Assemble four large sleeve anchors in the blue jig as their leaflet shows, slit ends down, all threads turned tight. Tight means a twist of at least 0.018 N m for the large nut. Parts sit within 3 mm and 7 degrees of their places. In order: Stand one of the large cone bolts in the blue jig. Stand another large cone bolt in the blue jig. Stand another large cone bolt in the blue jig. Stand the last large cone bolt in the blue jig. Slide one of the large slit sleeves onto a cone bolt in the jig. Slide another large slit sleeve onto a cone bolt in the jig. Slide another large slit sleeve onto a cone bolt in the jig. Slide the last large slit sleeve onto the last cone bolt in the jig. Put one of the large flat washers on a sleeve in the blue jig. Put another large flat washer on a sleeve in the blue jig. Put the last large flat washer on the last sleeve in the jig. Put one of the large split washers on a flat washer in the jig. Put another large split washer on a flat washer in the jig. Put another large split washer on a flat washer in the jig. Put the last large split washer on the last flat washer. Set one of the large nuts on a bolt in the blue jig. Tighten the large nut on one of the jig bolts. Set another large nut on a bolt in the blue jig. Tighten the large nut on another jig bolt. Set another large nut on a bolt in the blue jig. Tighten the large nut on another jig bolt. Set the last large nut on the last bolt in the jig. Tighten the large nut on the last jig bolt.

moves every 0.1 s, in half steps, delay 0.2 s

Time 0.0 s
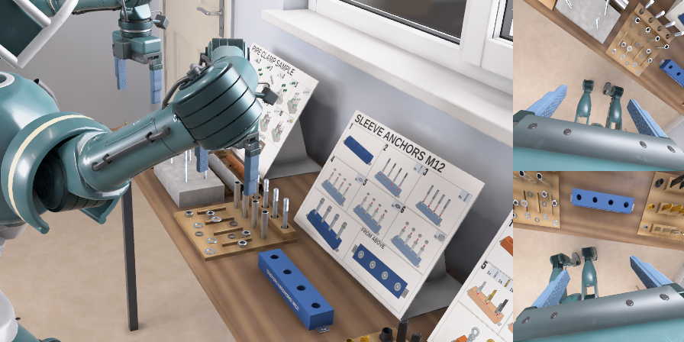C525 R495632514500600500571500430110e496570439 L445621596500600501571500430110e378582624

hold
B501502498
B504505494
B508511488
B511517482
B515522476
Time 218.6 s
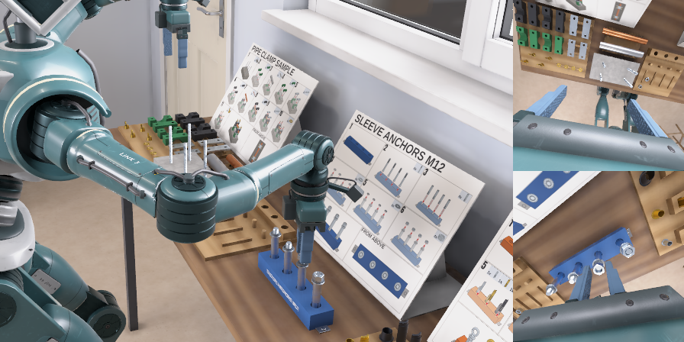C525 R533674525500600500514500401020e484619467 L457621664500600500541500409110e395592696

hold
R500500500500526500500
R500500500500572500500
R500500500500608500500
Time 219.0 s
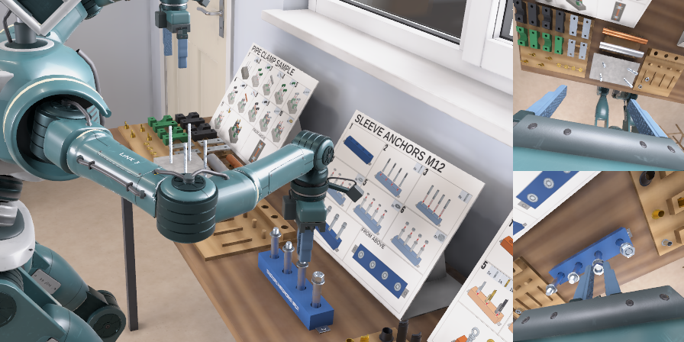C525 R533674525500600500508500400018e484619467 L457621664500600500541500409110e395592696

R500500500500620500500
R500500500500620500500e502494502
R500500500498620500500
R500502500498620500500
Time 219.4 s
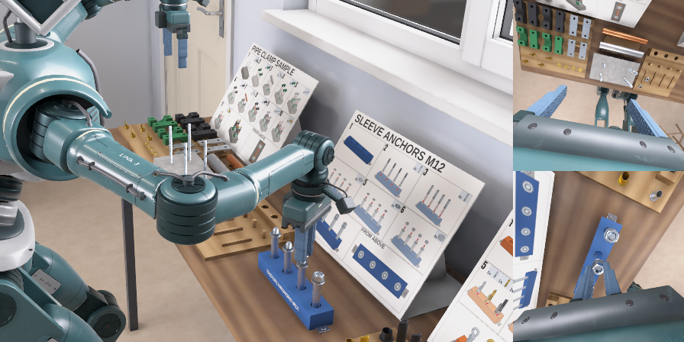C525 R533674525500600500433500426018e484620467 L457621664500600500541500409110e395592696

R500502500500622500500
R500502500500622498500
R500502500500620498500
R500502500498620500500
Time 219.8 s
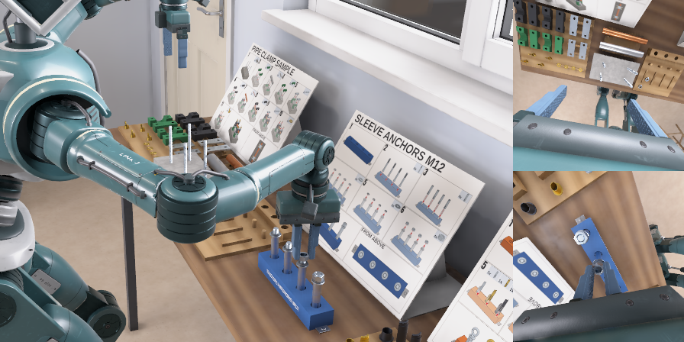C525 R533674525500600500400500504018e484620467 L457621664500600500541500409110e395592696

R500502500500622500500
R500502500500622500500
R500502500498622500500
R500502500498622500500e502494502
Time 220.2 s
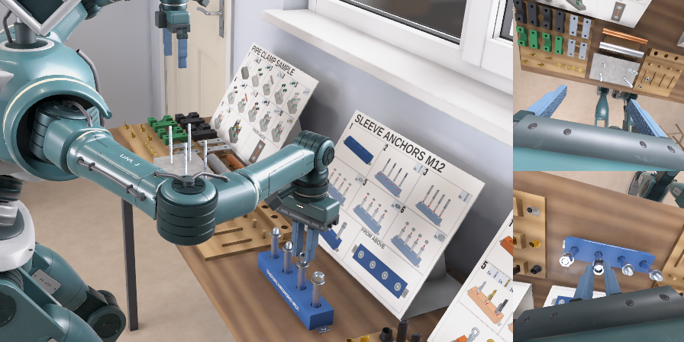C525 R533674525500600500438500579018e484621467 L457621664500600500541500409110e395592696

R500502500498622498500
R500502500500622498500
R500502500500622500500
R500502500500620500500
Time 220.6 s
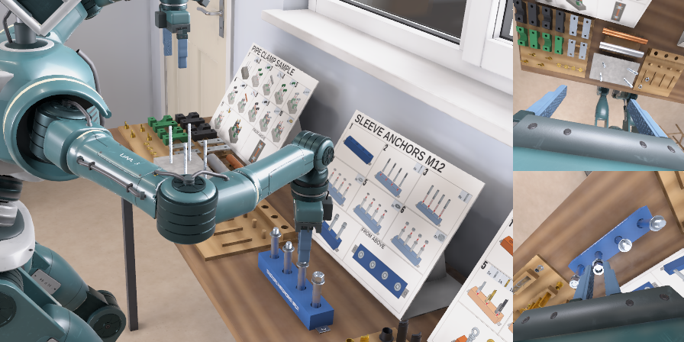C525 R533674526500600500522500598018e484620467 L457621664500600500541500409110e395592696

R500502500498620500500
R500502500498620500500
R500502500498622500500
R500502500500622500500
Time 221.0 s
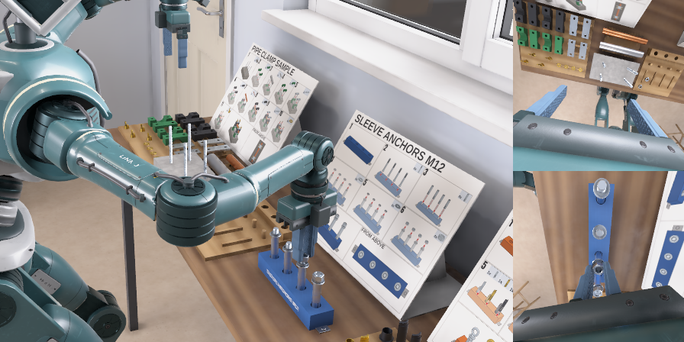C525 R533674526500600500588500547018e484621467 L457621664500600500541500409110e395592696

R500502500500620500500
R500502500500594500500
R500502500500550500500e502494502
hold
